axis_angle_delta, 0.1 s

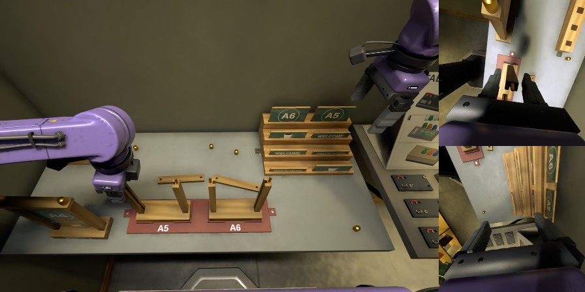R 468 -346 302, 0 0 -100, 100 0 0, 94. L 340 226 188, 0 23 -97, 100 0 0, 46. Head -1 54. Camera 123 -1 656, 58 -1 -81, -2 -100 0

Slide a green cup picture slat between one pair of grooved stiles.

right position: -0.2 -0.2 -1.2; rotation: -0.05 0.09 -0.99 0.1; gripper: 8.5
left position: 0.0 0.0 1.3; rotation: -0.86 0.50 -0.11 0.1
